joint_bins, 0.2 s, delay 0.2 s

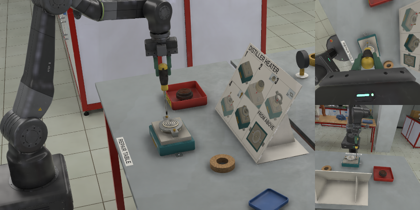R joints -22 30 71 0 79 124, 564 133 258, 1 -1 -100, 98 -21 1, 31. Torso joints 421. Base. Camera 162 -1527 1007, 19 87 -46, 96 -25 -7

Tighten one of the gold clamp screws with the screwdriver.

128 127 129 128 127 42 0 128 128 128 128
